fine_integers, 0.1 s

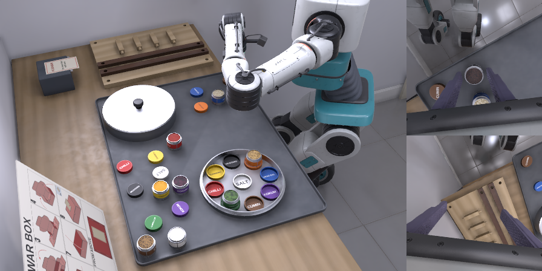R 514 -107 253, 0 0 -100, 0 100 0, 128. L 281 199 48, -14 -3 -99, -22 98 0, 58. Base. Camera 100 1378 983, 19 -69 -69, -97 -25 -1
51429,-10658,25276,-4,31411,10,12800,28108,19937,4758,3319,-29821,228,5830,0,0,0

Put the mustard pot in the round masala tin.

51426,-10671,25280,-4,31410,11,12800,28128,19925,4005,3318,-29842,237,1830,-9,1,-1
